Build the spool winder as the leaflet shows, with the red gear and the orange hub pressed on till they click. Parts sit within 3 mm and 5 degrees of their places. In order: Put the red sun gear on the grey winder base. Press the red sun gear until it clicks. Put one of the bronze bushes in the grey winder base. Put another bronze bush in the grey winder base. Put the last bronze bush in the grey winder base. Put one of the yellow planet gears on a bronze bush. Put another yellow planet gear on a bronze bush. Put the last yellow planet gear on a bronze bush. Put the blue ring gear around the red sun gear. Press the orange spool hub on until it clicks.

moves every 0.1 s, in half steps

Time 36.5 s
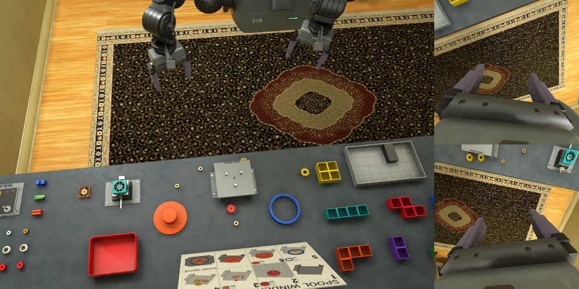C563 R468710415507599486411500455094e432638494 L574709436490599496408492539094e654634461

hold
B502498500
B509493500
B518486500
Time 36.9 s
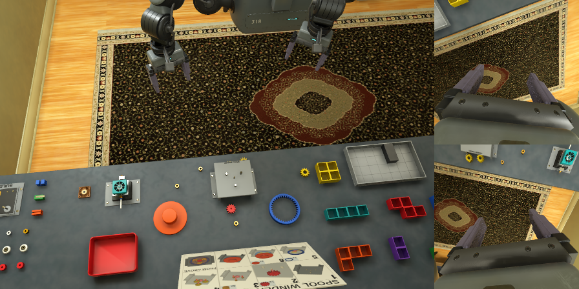C563 R467711413507599487411500455094e431638492 L572709434490599496408492539094e653634459

B526479500
B533472499
B539467499
B544464499
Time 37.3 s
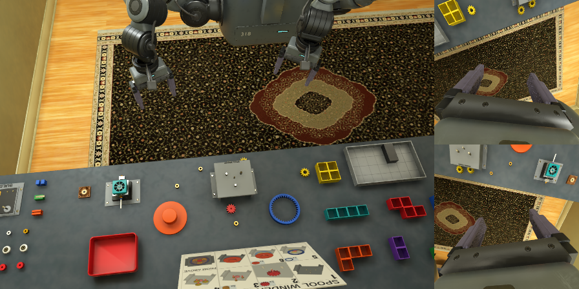C563 R457710399507599486411500455094e420638477 L562709420490599496408492539094e642634444

B548461499
B549460500
B549459500
B549460499
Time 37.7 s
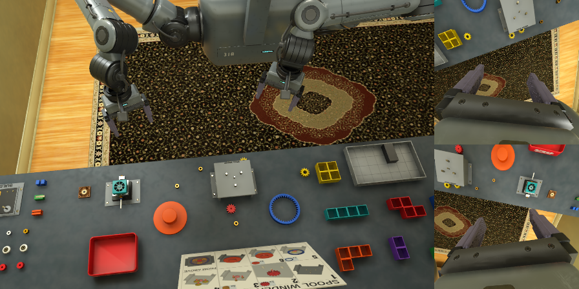C563 R439710372507599486411500455094e405638454 L545709393490599496408492539094e627634420

B546463499
B542466499
B536470500
B529476500
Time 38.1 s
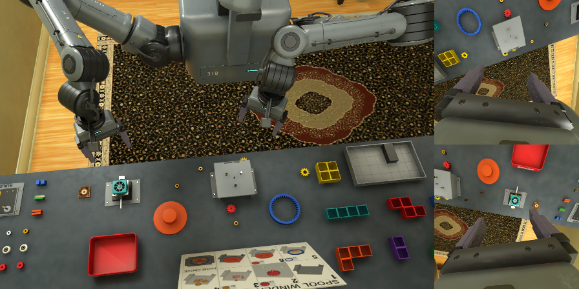C563 R426710352507599486411500455094e391638434 L531709373490599496408492540094e613634399

B521483500
B513489499
hold
hold
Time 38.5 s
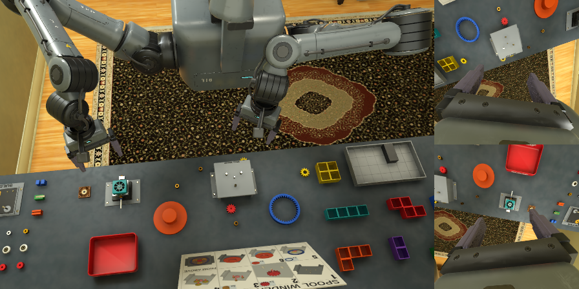C563 R422710348507599486411500455094e386638427 L528709368490599496409492540094e608634392

hold
hold
hold
hold
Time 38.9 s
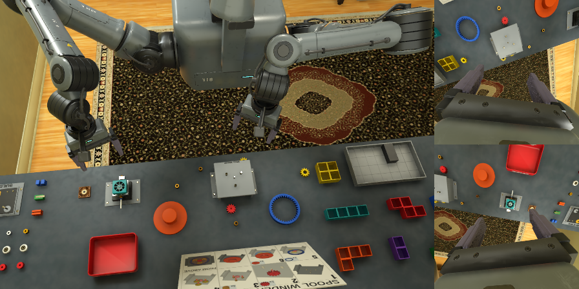C563 R423710348507599486411500455094e387638427 L528709369490599496409492540094e608634392

hold
hold
R500496500 L500496500
R500488500e500488500 L500488500e500488500
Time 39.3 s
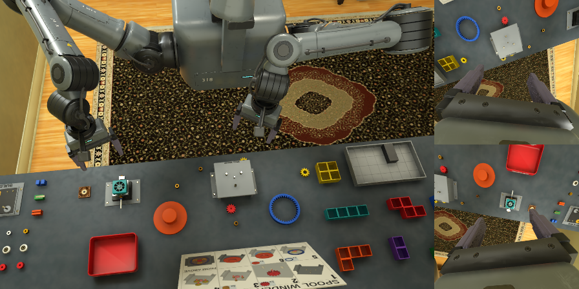C563 R423710348507599486411500455094e387637427 L528708369490599496409492540094e608634392

R500478500e500476500 L500478500e500476500
R499472498e499470498 L500472500e499470498
R500466500e500466500 L500466500e499466498
R500456500e501460502 L500458500e501460502
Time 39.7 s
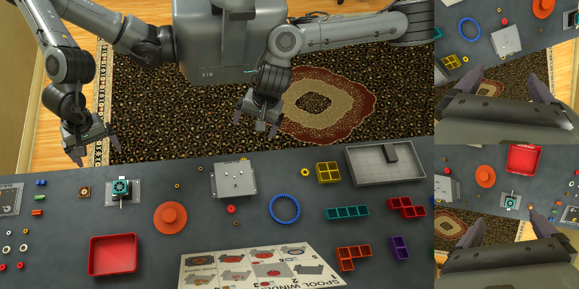C563 R423702348507599486411500455094e387631427 L528701369490599496409492540094e608627392

R500450500e503456503 L500450500e500456504
R500452500e503456501 L500452500e499458503
R500460500e500460500 L500460500e500460500
R500462500e500460500 L500462500e499460498
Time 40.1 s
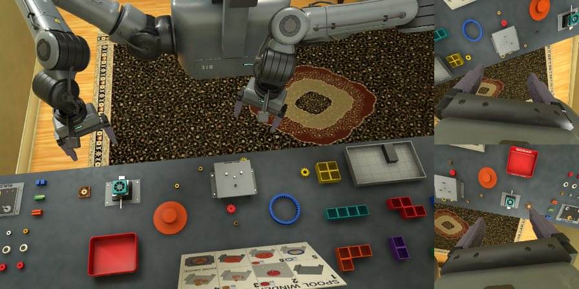C563 R423692348507599486411500455094e387621427 L528691369490599496409492540094e608618393

R500458500e500458500 L500458500e500458500
R500456500e500458500 L500456500e500458500
R500462500e500460500 L500462500e500460500
R500462500e500460500 L500462500e500460500
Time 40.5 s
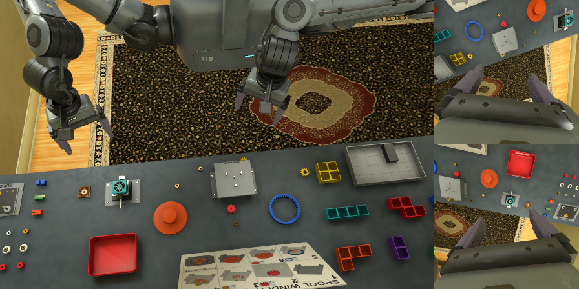C563 R423683348507599486411500455094e387612427 L528681369490599496409492540094e608609393

R500462500e500460500 L500460500e499460498
R500458500e500460500 L500458500e500460500
R500460500e500462500 L500462500e500460500
R500462500e499462498 L500464500e500462500
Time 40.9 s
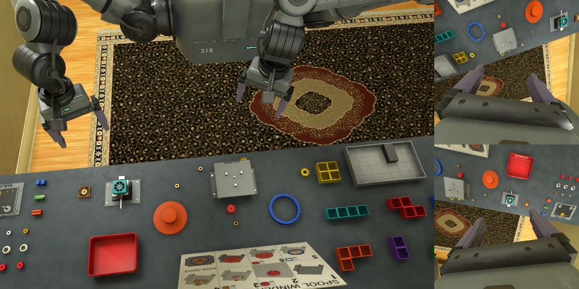C563 R423674348507599486411500455094e387603428 L528672368490599496409492540094e608600393

R500462500e500460500 L500460500e500460500
R500460500e500460500 L500460500e500460500
R500460500e500460500 L500460500e500460500
R500462500e500462500 L500462500e499462498
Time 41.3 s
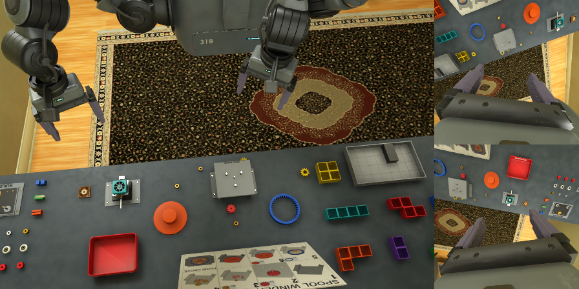C563 R423666348507599486411500455094e387594427 L528665369490599496409492540094e608591393

R500460500e500460500 L500460500e500460500
R500460500e500460500 L500460500e500460500
R500460500e500460500 L500460500e500460500
R500462500e500462500 L500462500e500462500
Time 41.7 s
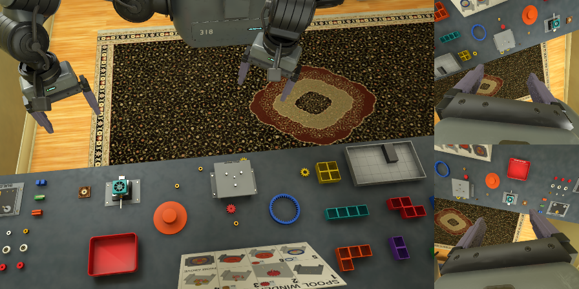C563 R423657348507599486411500455094e387585427 L528656369490599496409492540094e608582393

R500464500e500462500 L500464500e500462500
R500460500e500460500 L500460500e500460500
R500458500e500460500 L500458500e500460500
R500462500e500462500 L500462500e500462500
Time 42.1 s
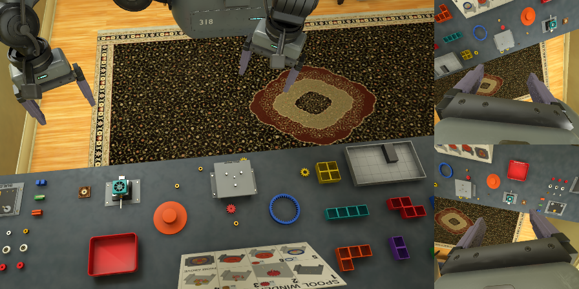C563 R423647348507599486411500455094e387576428 L528646368490599496409492540094e608573393

R500464500e500462500 L500464500e500462500
R500466500e497462499 L500466500e499462498
R500472500e494466496 L500472500e499464494
R500482500e497476497 L500480500e500474496
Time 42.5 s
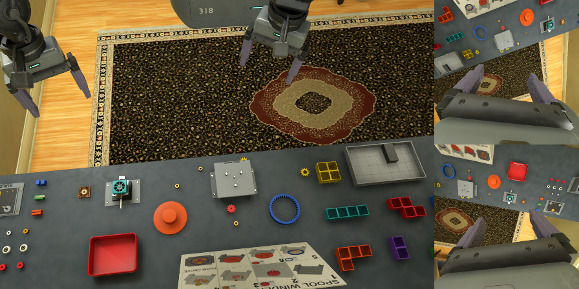C563 R423640348507599486411500455094e387568427 L528639368490599496409492540094e608565392

R500490500e500488500 L500490500e499488498
hold
hold
hold
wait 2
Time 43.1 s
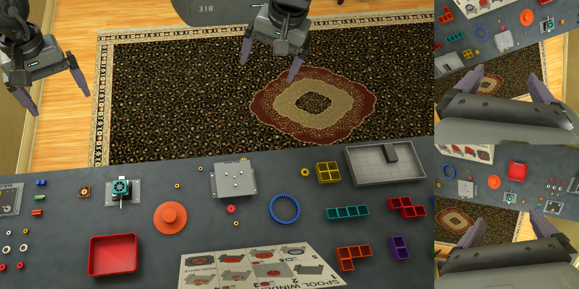C563 R423640348507599486411500455094e387567427 L528638369490599496409492540094e608563392

R497502499
R493506499499504498500
R486514498499508498500
R479522496497512497500
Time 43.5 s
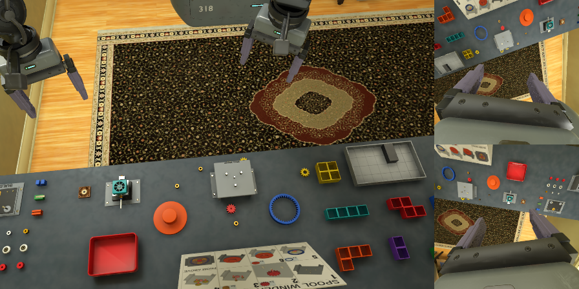C563 R420642348508599485409501459094e385568427 L528638369490599496409492540094e608563392

R472530497496516495500
R466540498498518495500
R465550496498522495500
R466562498496524495500
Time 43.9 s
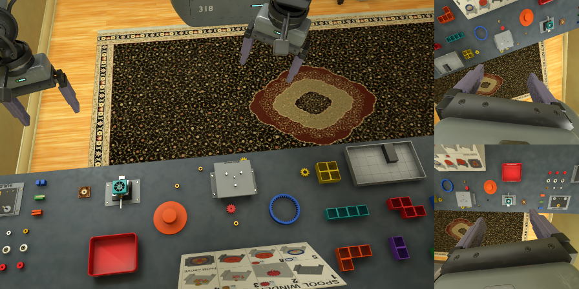C563 R414650347509598482404504471094e379577429 L528638369490599496409492540094e608563392

R470572500498524495500
R477580502499524492500e468564501
R486590502499524494500e467574495
R499598503500524496500e470578487
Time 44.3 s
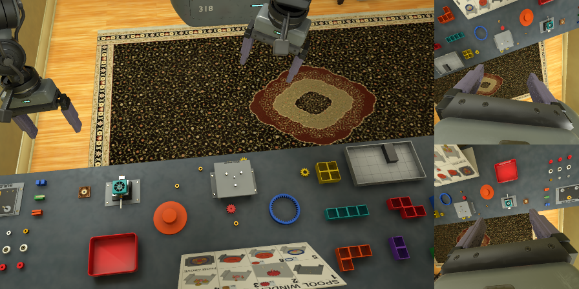C563 R409668347511597479401509490094e372591429 L528638369490599496409492540094e608563392

R511602504502522495500e474582481
R522602505502518495500e479584477
R536602506503516497500e485582467
R550600509503512497500e492578462
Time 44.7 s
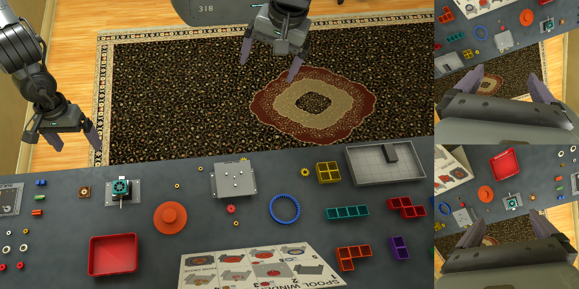C563 R415694348512597479401513506094e367610423 L528638369490599496409492540094e608563392

R560594511502508499500e495580454
R566586510501506502500
R571576512
R571568517500500504500e514562443
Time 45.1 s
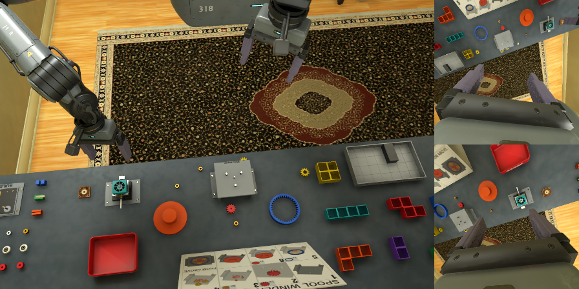C563 R430713351511597480401513510094e368627412 L528638369490599496409492540094e608563392

R567558514497496508500e519552439
R564548511494494507500e524542441
R557542516496494506500e525532443
R551534517494494507500e527526447
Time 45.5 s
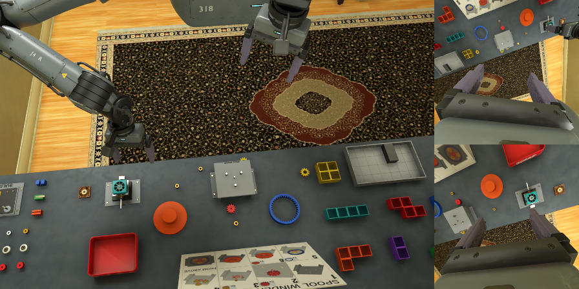C563 R444724354506597477400507505094e373637399 L528638369490599496409492540094e608563392

R545526513492492508500e526520449
R536520512494492507500e526516456
R528514509494492505500e523510463
R523512507494494505500e521508469
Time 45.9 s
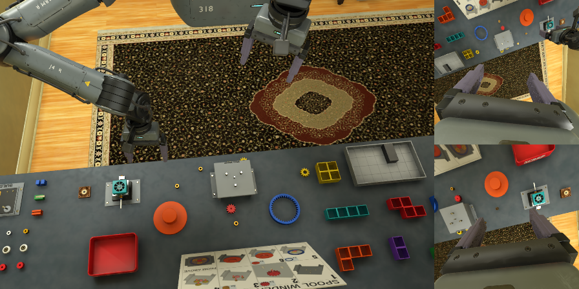C563 R451728356503596471400502499094e379640389 L528638369490599496409492540094e608563392

R518508505495496504500e519508474
R512506503497496503500e511502480
R505504502496496502500
R503500501498498501500
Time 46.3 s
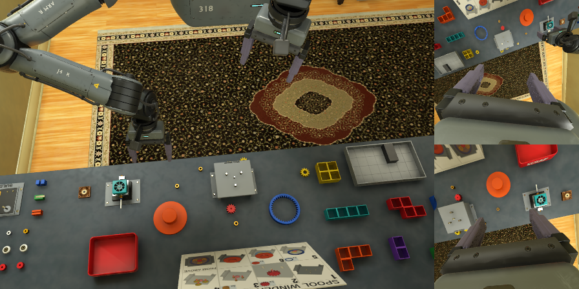C563 R454729357501595469400500496094e381641385 L528638369490599496409492540094e608563392

hold
hold
hold
R507522501500496500460 L497528493498498501460
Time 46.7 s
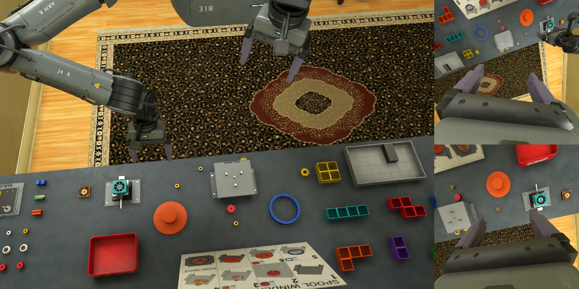C563 R454729357501595469400500495094e382641385 L528639368490599496408492540094e608563392

R515546500500492500460 L493558484497496499460
R524566500498490501460 L493582479497494499460
R529578500497488499500 L490596474496492500460
R531586501497486499500 L490604474496492500468e474538452
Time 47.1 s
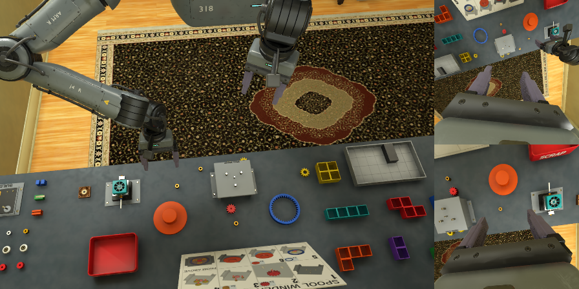C563 R460745357504595468401500487078e385649384 L526658363491599493407494535055e605570383

R529586500497486499460 L488604473496492500500
R530584500497486497460e523534492 L490604472493492499500
R528580499497486499468e526534489 L490604472494492501500
R520570496497486499500e525532491 L490604472496492500500
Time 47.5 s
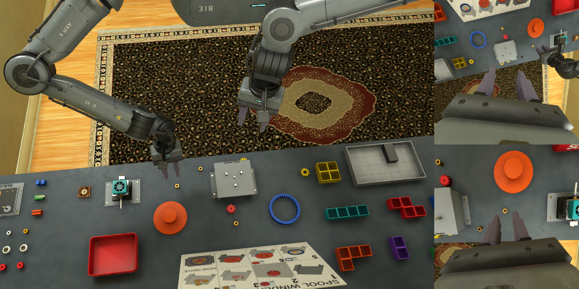C563 R465762357507594468402499478028e390658382 L524679358492599489405495530045e598581372

R513558494497490499500 L490604472496492500500
R505542491 L488604473494492501500
R504530494499498498500 L490602472493492499500
R501520497 L491602471493492499500e465564470
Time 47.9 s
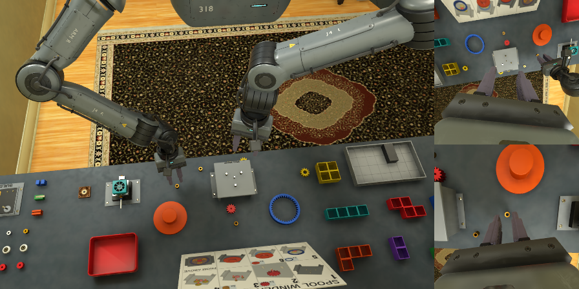C563 R467773355509594467404500473025e394663381 L521705351494599485403497523045e590596363

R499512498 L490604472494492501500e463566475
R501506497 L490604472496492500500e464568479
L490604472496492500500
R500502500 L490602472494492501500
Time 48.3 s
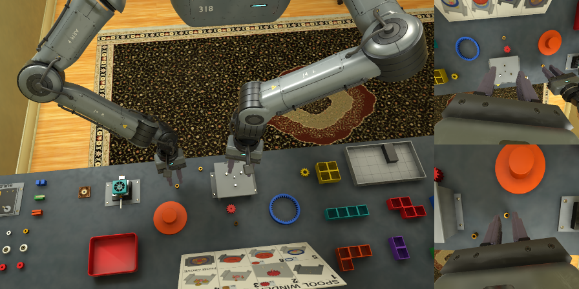C563 R467774355509594467404500473025e395663381 L519728345495598481402498517045e581611358

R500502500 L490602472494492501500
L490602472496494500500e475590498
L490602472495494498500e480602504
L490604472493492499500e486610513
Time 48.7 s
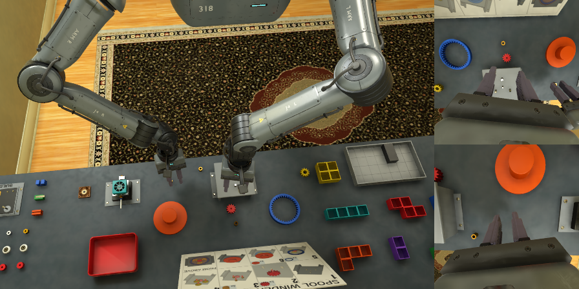C563 R467774355509594467404500473025e395663381 L517751338497597477401500512045e576632358

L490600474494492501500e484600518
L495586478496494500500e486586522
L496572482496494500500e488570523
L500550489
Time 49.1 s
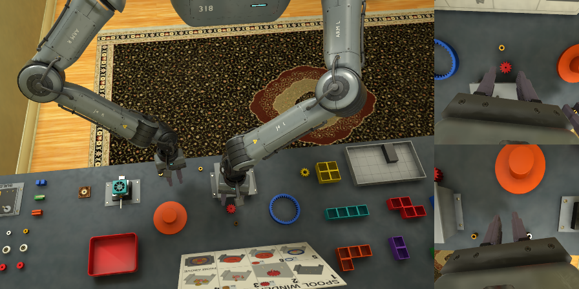C563 R467774355509594467404500473025e395663381 L515770334499597474400500507045e572651362

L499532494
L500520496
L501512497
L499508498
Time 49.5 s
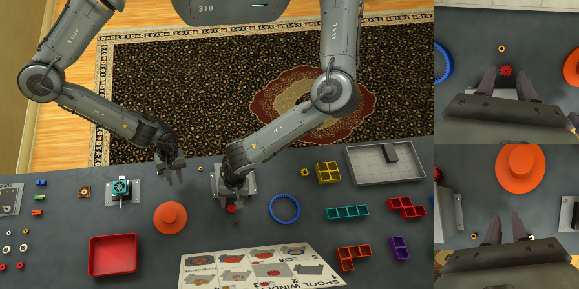C563 R467774355509594467404500473025e395663381 L515774334498597474400500507045e570655364

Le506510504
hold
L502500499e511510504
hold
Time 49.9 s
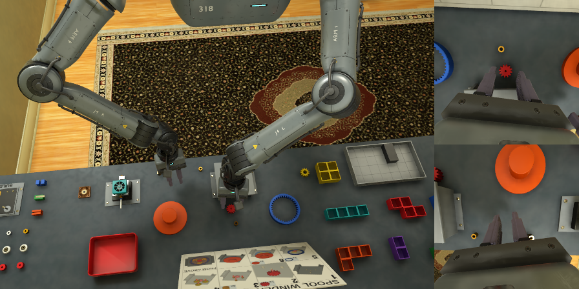C563 R467774355509594467404500473025e395663381 L515774333498596474400500507045e572657365

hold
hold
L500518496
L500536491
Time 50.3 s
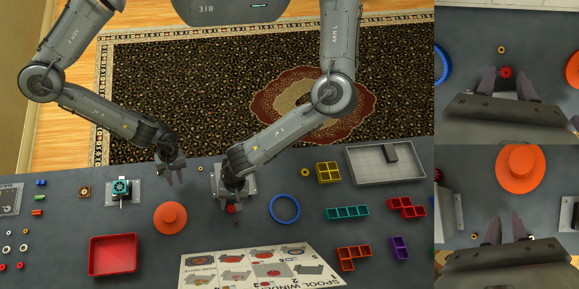C563 R467774355509594467404500473025e395663381 L515777333498597474400500507045e571659365

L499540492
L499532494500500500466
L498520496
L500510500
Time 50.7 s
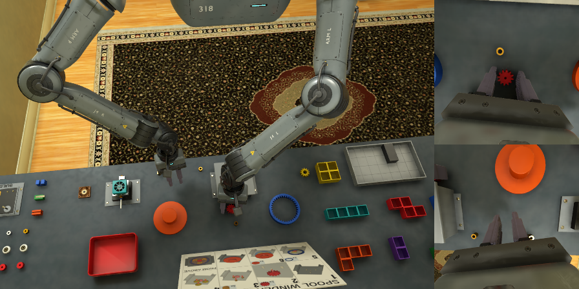C563 R467774355509594467404500473025e395663381 L515783332498597474400500507036e568663368

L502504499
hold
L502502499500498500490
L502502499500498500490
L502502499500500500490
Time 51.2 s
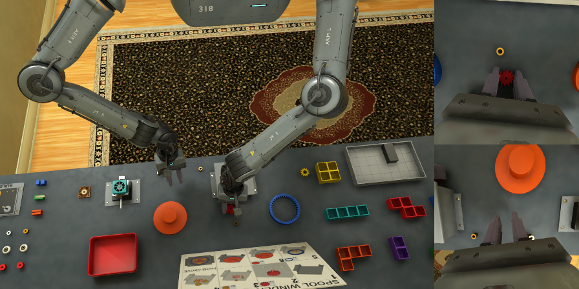C563 R467774355509594467404500473025e395663381 L515783332498597474400500507033e567664368

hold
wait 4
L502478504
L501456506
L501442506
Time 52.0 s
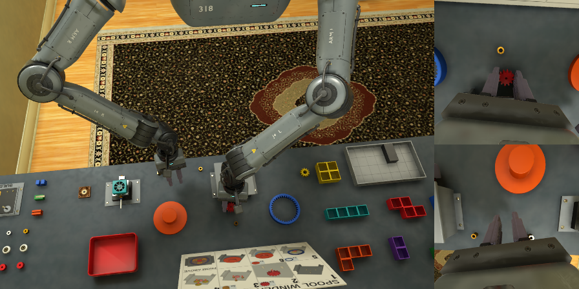C563 R467774355509594467404500473025e395663381 L515778332498597474400500507033e570661366

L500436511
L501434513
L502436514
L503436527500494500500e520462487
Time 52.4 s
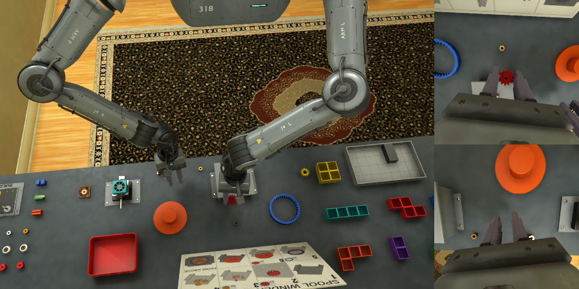C563 R467774355509594467404500473025e395663381 L515764335498597474400500507033e577652363

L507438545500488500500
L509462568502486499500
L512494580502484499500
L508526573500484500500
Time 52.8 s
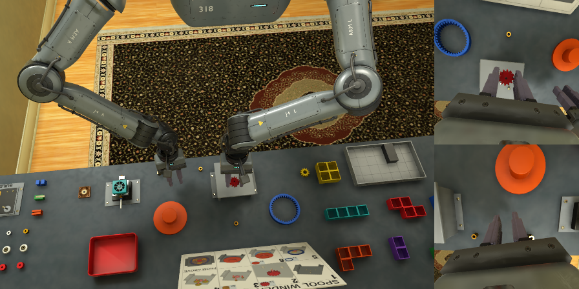C563 R467774355509594467404500473025e395663381 L517755349501597474400500496033e581650362

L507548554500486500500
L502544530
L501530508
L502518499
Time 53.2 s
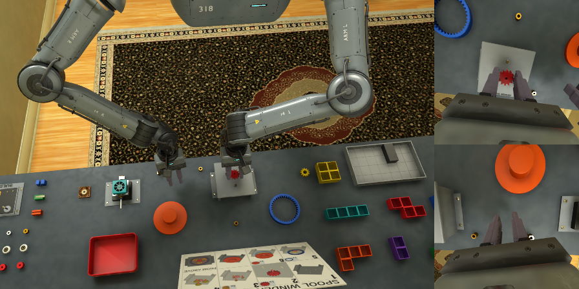C563 R467774355509594467404500473025e395663381 L518764356502597474401500490033e580657365

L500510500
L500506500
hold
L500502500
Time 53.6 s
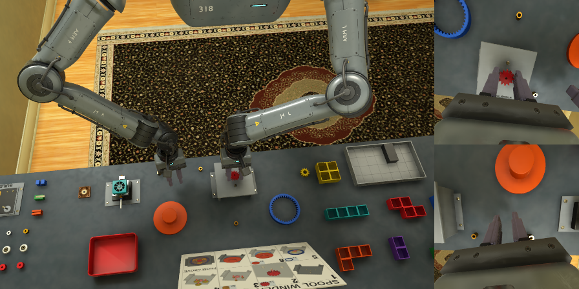C563 R467774355509594467404500473025e395663381 L518766356502597474400500490033e579657365

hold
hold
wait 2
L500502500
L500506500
